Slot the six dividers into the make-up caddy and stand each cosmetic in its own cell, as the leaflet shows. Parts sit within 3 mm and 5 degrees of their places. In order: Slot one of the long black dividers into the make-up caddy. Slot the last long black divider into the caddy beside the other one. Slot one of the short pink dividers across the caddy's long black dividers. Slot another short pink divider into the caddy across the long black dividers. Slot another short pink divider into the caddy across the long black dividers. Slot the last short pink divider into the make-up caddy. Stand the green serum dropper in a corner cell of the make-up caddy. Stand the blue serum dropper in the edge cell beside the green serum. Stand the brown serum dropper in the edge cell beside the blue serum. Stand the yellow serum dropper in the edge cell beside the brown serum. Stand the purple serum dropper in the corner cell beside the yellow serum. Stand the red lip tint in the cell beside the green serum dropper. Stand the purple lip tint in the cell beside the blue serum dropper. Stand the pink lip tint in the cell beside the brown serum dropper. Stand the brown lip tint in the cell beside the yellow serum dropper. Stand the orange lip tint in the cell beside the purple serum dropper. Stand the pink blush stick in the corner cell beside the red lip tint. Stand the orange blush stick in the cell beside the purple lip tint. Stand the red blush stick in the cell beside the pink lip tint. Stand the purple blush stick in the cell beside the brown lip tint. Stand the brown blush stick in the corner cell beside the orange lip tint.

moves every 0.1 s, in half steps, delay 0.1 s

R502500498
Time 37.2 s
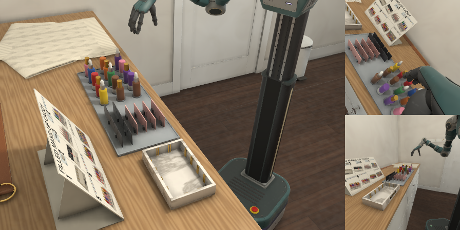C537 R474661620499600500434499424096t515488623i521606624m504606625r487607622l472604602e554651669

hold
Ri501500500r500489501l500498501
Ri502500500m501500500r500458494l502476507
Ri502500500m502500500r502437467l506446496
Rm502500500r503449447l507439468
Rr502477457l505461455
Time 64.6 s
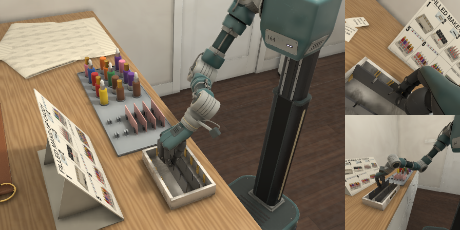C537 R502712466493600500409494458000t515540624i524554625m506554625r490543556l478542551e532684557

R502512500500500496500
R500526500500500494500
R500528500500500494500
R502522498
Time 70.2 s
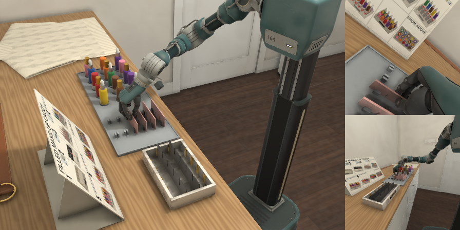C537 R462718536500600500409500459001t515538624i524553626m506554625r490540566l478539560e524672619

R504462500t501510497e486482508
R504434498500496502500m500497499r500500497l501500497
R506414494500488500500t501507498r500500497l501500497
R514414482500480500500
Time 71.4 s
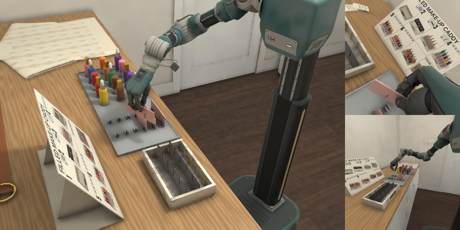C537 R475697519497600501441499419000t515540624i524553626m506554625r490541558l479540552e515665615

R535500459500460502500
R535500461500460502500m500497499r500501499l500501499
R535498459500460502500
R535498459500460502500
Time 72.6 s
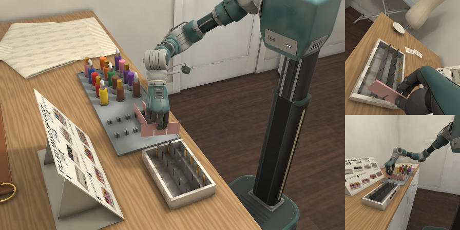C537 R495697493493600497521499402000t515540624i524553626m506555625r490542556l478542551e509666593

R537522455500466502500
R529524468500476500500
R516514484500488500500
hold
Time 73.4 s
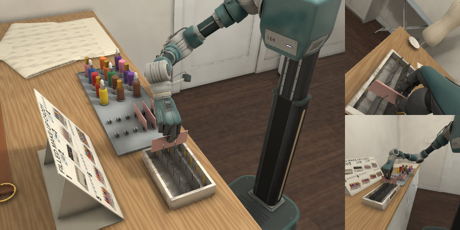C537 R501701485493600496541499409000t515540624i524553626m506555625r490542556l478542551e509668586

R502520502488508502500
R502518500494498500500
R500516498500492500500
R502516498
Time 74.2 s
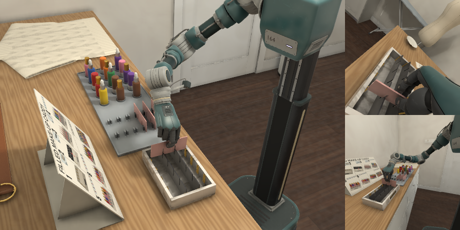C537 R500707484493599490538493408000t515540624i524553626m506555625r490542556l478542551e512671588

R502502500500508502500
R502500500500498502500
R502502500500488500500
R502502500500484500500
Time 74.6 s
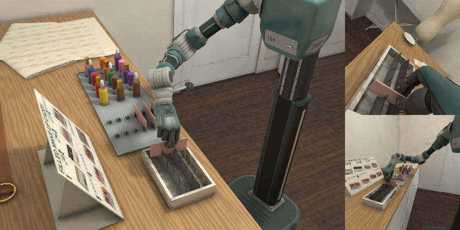C537 R500708484492599490534493406000t515540624i524553625m506555625r490542556l478542551e512671589

R502504500500494500500
R502504498500504498500
R504502500500508498500
hold
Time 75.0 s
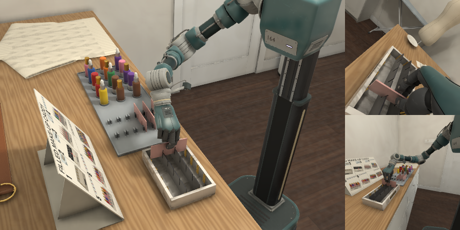C537 R500709484493599490537493407000t515540624i524553625m506554625r490542556l478542551e512671588

hold
hold
R502500500502502500500
R502502500504502498500
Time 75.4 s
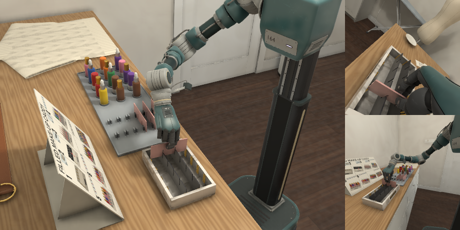C537 R500709484493599490536493407000t515540624i524553625m506554625r490542556l478542551e512671588

R502502498506500496500
R502502498504498494500
R502502496502494496500
R502502496502492496500
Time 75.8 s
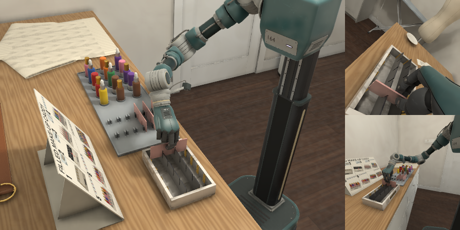C537 R500710484496600493536495407000t515540624i524553625m506554625r490542556l478542551e512671586

R502500496502496498500
R502500498502502498500
R500502504502508498500
R500502504500508496500
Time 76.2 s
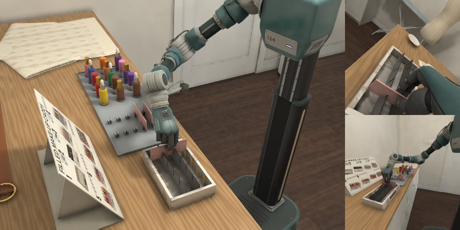C537 R500710484498600494537495407000t515540624i524553625m506554625r490542556l478542551e512671585

R500502502500504496500
R502502498500498498500
R502500496500496500500
R504500498
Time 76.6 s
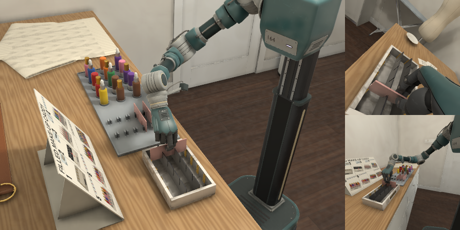C537 R499711484500600494535494407000t515540624i524553625m506554625r490542556l478542551e512671585

hold
hold
hold
R502514500
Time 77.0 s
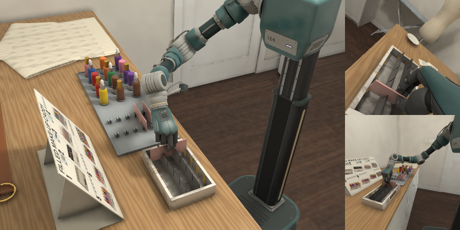C537 R500711484500600494536494407000t515540624i524553625m506554625r490542556l478542551e512671585

R502528500
R502532500
R502526500500500502500
R504520500
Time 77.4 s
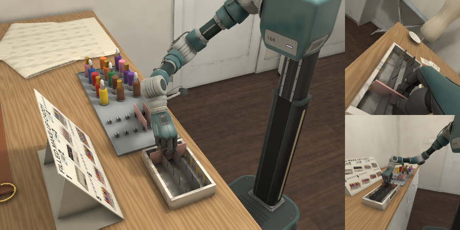C537 R499716484500600494536494407000t515540624i524553625m506554625r490542556l478542551e513673585

R504514500
hold
hold
Rt501505498i499496498r500501500
Rt500502500i499499500m500499500
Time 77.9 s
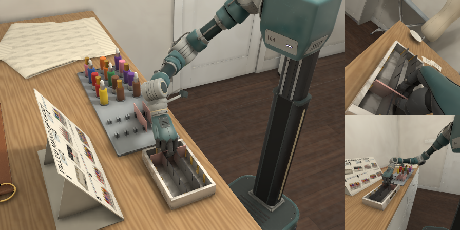C537 R499718484499600494536495407000t515540624i524553625m506554625r490542556l478542551e514673585

Rt500499500i500501500m500501500r500499500
Rt500499500i500502500m500502500r500499500
Rt500498500i500502500m500502500
Rt500498500i500503500m500503500
Rt500495500i500507500m500505500r500500501l500499501
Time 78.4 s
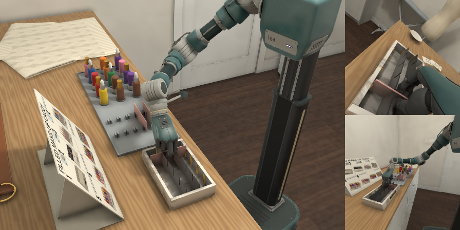C537 R499718484499600494536495407003t515537624i524555626m506556625r490542556l478542551e514673585

Ri500506500r500498503l501497503
Rr500499506l500499504
Rr500499504l500499503
Rt500499500r500500503l501500505
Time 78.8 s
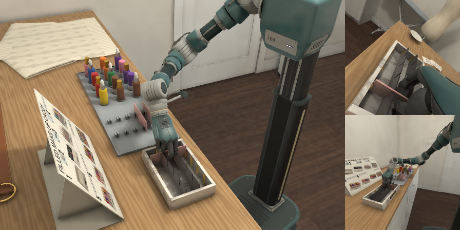C537 R499718484499600494536495407013t515533624i524561626m506561625r490540560l478540554e514673585

Rr500500502
Rr500500502l501500504
Rr500500502l500500502
Rr500500502
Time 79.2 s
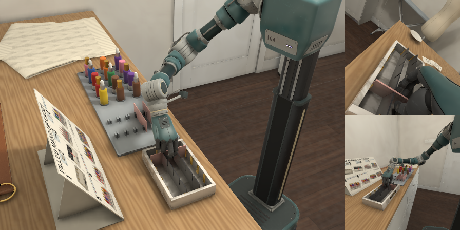C537 R499718484499600494536495407014t515532624i524562626m506561625r490540564l479539559e514673585

Rr500500502
R502484500500502500500r500500502
R502456500500504500500
R496438510500512500500
R488438530502524500500
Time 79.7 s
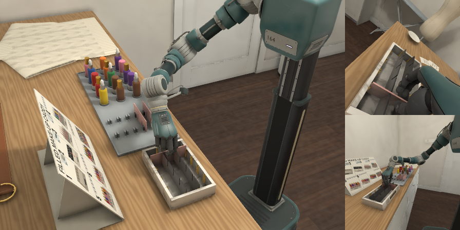C537 R499711484499600494533494406014t515532624i524562626m506561625r490540566l479539559e512672586

R479452548502536498500
R475468556500540498500
R475484556500540498500
R475492554502538500500
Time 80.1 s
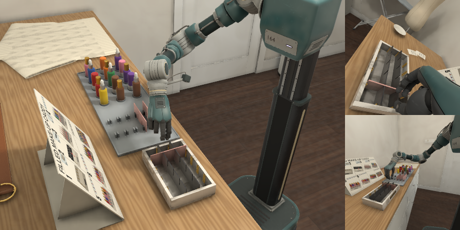C537 R494704495499600495507495400014t515532624i524562626m506561625r490540566l479539559e512669598

R475496550502538500500
R477498548502540500500
R477500548502540498500
R477498548502540498500
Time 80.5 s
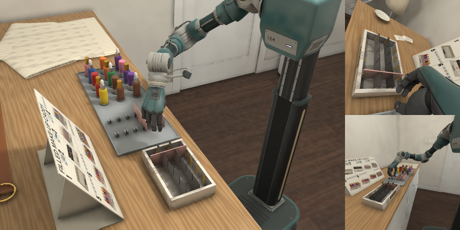C537 R489703505499600496480496402014t515532624i524562626m506561625r490540566l479539559e515668608

R477498548502540500500
R479500546502538500500
R479500546502538500500
R479500546502540500500
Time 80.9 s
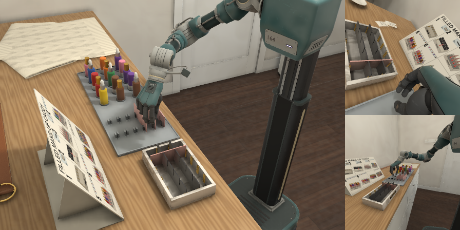C537 R484703515499600497454497411014t515532624i524562626m506561625r490540566l479539559e518667616

R479498546502540500500
R477498548502540498500
R475498550502538498500
R475500552502538500500
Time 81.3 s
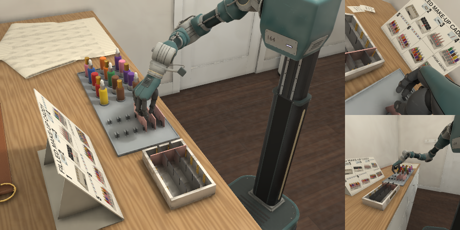C537 R479703524500600498431499428014t515532624i524562626m506561625r490540566l479539559e521667621

R475504554502540500500
R473508558502540500500
R473518554502538500500
R479532546502534500500
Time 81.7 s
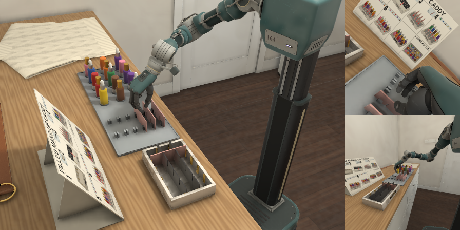C537 R473705536500600499414499449014t515532624i524562626m506561625r490540566l479539559e524666626

R488534528502524500500
R496520512
hold
R504500500500500500500
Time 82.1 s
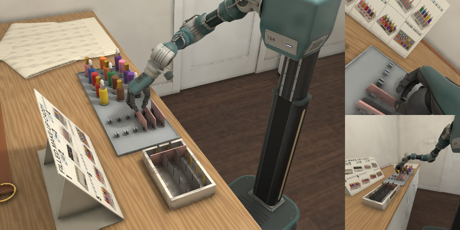C537 R471710539500600500409500459014t515532624i524562626m506561625r490540566l479539559e526668626

hold
R502500500
R502512500
R504524500
R504532500
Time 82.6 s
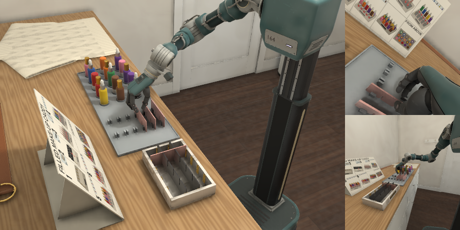C537 R471712540500600500409500459014t515532624i524562626m506561625r490540566l479539559e527669626

R502532500t500502500i500497500m500497500
R502524500t500505500i500494500m500495500
R504512498500500500500m500495500
R504504500t500504500i500494500m500495500
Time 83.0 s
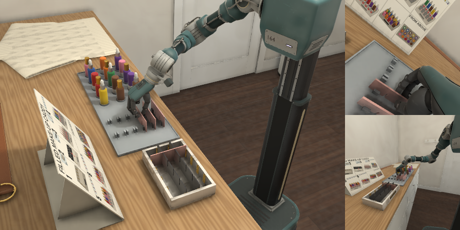C537 R471717540500600500409500459006t515536624i524557626m506557625r490540566l479539559e528670625

Rt500504500i500494500m500495500
Rt500504500m500495500
Rt500500499i499498499m500499499
Rt500505498i498496498m500498498r500500499
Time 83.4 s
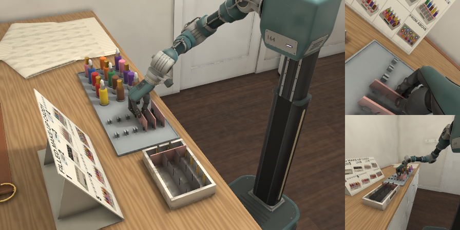C537 R471718540500600500409500459001t515538625i524553626m506553626r490540566l479539559e528671625

R504486500t501509496i498495497m500496497r500500497l500500498
R504462500t501510497
R504432496500496500500i499495498r500500497l501500497
R506410490500490500500t501508498r500500497e468462505
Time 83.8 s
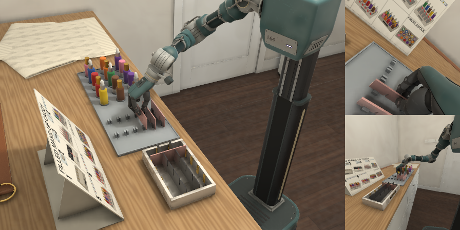C537 R471711540500600500409500458000t515539624i524553625m506553625r490540563l479539557e527668626

R512412474500480502500r500500497l501501498e464464499
R527436452500470502500r500500497l500500498
R535464439502462502500r500500497l500500498
R537480435502460502500l500500498
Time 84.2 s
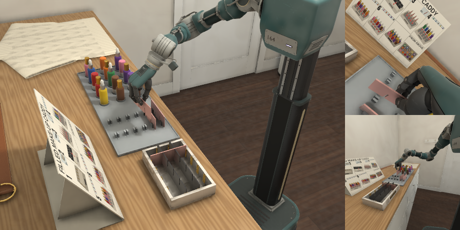C537 R475698532499600501419499442000t515539624i524553625m506553625r490540560l479540554e520664623

R535490437500460502500r500501498l500501498
R535496441500460502500
R533498445500460502500
R533498445500460502500t501507498r499501499l500501498
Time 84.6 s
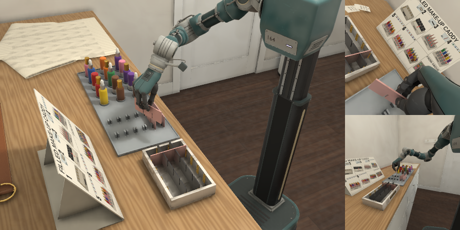C537 R481697519497600501438499421000t515539624i524553625m506553625r491541558l479541552e517666616

R533498445500460502500
R533498447500460502500
R531498448500460502500i499496499r500501499
R531498448500460502500
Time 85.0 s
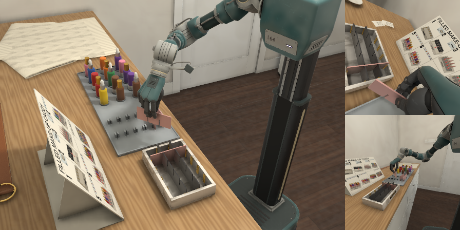C537 R487697508495600500463499407000t515539624i524553625m506553625r490542557l478542551e514667609

R531498448500460502500
R531498446500462502500
R531498446500462502500
R533498445500460502500
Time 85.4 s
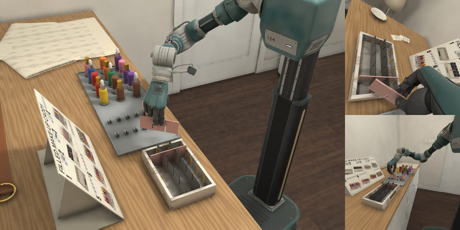C537 R493697498494600499489499401000t515539624i524553626m506553625r490542556l478542551e511668600

R533498445500460502500
R535498441500460502500
R535500439500460502500
R539502435500460502500
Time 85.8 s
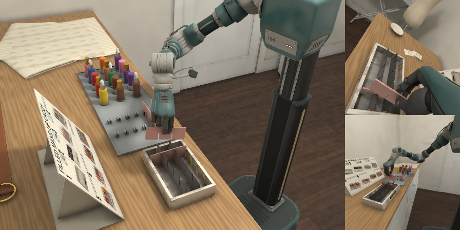C537 R499697486493600498518499402000t515539624i524553626m506553625r490542556l478542551e509668588

R537510437500464502500
R533522443500468502500
R523524460500476502500
R512514482
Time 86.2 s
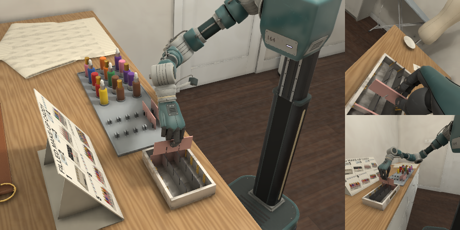C537 R504700474492600497539500408000t515539624i524553626m506553625r490542556l478542551e509668575

hold
hold
R504498500
R504500498
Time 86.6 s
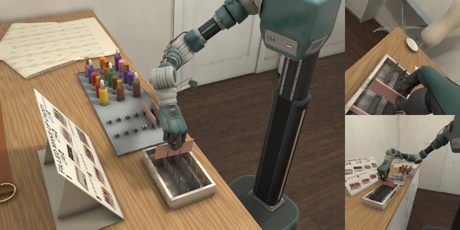C537 R505701474492600496540500408000t515539624i524553626m506553625r490542556l478542551e509668575

R506508498496500498500
R504518498494500496500
R504522500496496496500
R502518500498494498500
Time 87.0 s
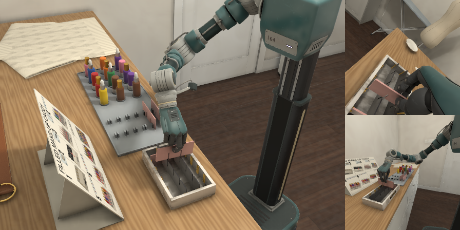C537 R505704474494600493541496409000t515539624i524553626m506553625r490542556l478542551e511670576

R502518500500492500500
R504516500500494500500
R504512500500500500500
R504506500500506500500
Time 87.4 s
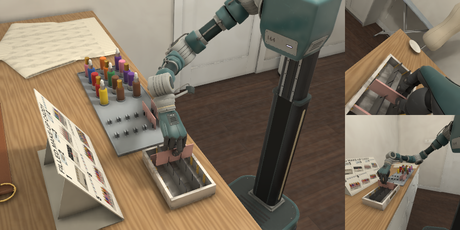C537 R505707474495600493544496410000t515539624i524553626m506553625r490542556l478542551e511671576

R502502500500514500500
R502502498500516500500
R502502500500508500500
R504502500500496502500
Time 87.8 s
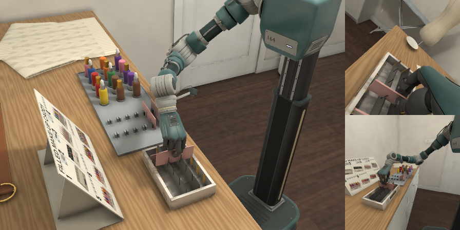C537 R505708473495600494537496407000t515539624i524553626m506553625r490542556l478542551e512672576

R502502500500488502500
R502502500500484500500
R502502500500494498500
R502504498502506498500
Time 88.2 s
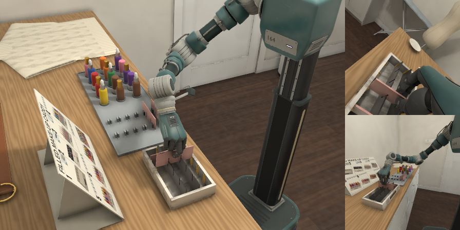C537 R505709473495600493544496410000t515539624i524553626m506553625r490542556l478542551e512671576

hold
R504500500
hold
hold
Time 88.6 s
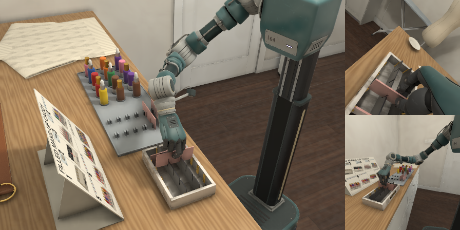C537 R505709473496600494541496409000t515539624i524553626m506553625r490542556l478542551e512671576

hold
R502500500500502498500
R502500502500504498500
R502502502500502496500
R500502500502498496500
R502502496502494494500
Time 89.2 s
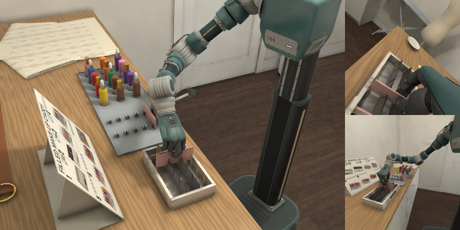C537 R505710474498600494539496408000t515539624i524553626m506553625r490542556l478542551e512671576

R502500494502492496500
R502500496500496496500
R500500500502502498500
R500502502502508498500
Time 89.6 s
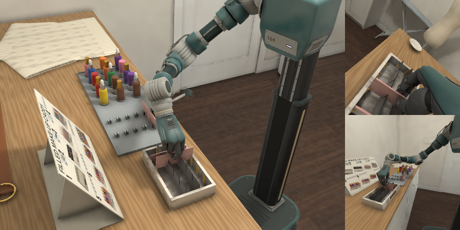C537 R505710473501600495542495409000t515539624i524553626m506553625r490542556l478542551e512671574

R500500504502508498500
R502502502500504498500
R502502498500498498500
R502502496500496498500
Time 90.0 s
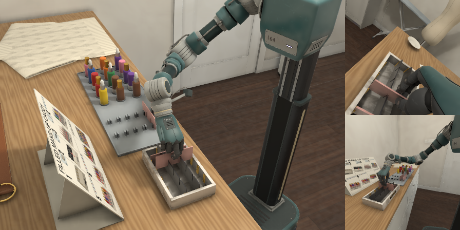C537 R504710474502600496539495408000t515539624i524553626m506553625r490542556l478542551e512671574

R502500498
hold
hold
R504500500
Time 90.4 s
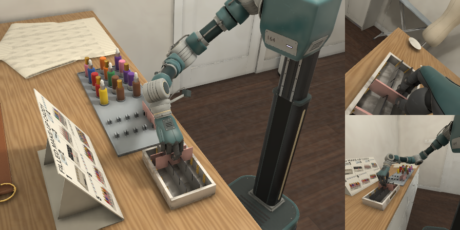C537 R504711473503600496540495409000t515539624i524553626m506553625r490542556l478542551e512671574

hold
hold
R504500500
hold
hold
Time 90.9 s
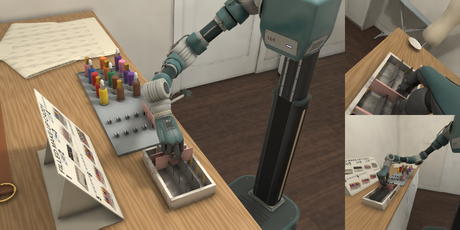C537 R504711473503600496540495409000t515539624i524553626m506553625r490542556l478542551e512671574

R502514500502500500500
R502528500
R502532500
R502526500
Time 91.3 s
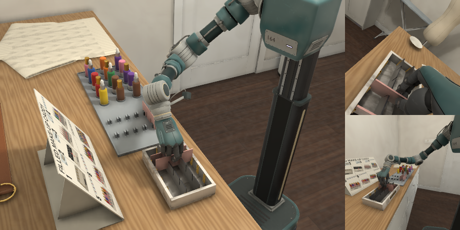C537 R504715473503600497540496408000t515539624i524553626m506553625r490542556l478542551e513672573

R502518500
R504512500
R504506500
hold
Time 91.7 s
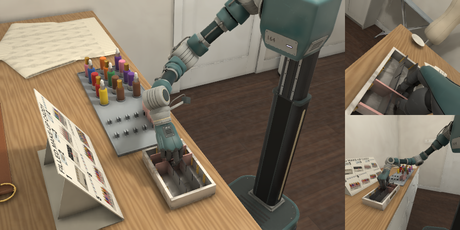C537 R504718473503600497540496408000t515539624i524553626m506553625r490542556l478542551e514673573

hold
Rt500504498i500498499m500499499
Rt501500500i500500501m500500501
Rt500499500i500501500m500501500
Rt500498501i499502500m500502500
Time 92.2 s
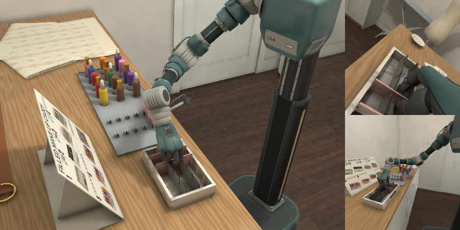C537 R504718473503600497540496408001t515538624i524554627m507554626r490542556l478542551e514673573

Rt500498500i500502499m500502499
Rt500497500i500505500m500503500
Rt500495500i501512500m500506500r500500503l500499503
Ri501513498r500499504
